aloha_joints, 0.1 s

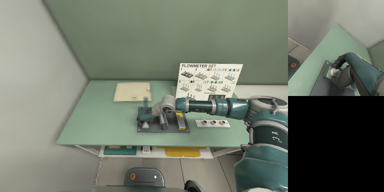R joints 76 47 -103 119 -101 38 165, 385 -5 910, -1 0 -100, 8 100 0, 26, tips 10 26 124, 24 68 125, 6 67 125, -10 40 62, -21 40 56. Torso joints 761. Base. Camera 132 -2 1478, 64 1 -77, 2 -100 0
[1.324, 0.822, -1.802, 2.081, -1.766, 0.671, 2.887, 0.27, 0.010, 0.026, 0.124, 0.024, 0.068, 0.125, 0.006, 0.067, 0.125, -0.010, 0.040, 0.062, -0.021, 0.040, 0.056, 0.761, 0.000, 0.000, 0.000]

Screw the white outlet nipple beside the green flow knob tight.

[1.325, 0.819, -1.804, 2.082, -1.770, 0.673, 2.884, 0.38, 0.018, 0.020, 0.124, 0.024, 0.071, 0.125, 0.006, 0.071, 0.125, -0.010, 0.040, 0.065, -0.021, 0.039, 0.058, 0.761, 0.000, 0.000, 0.000]
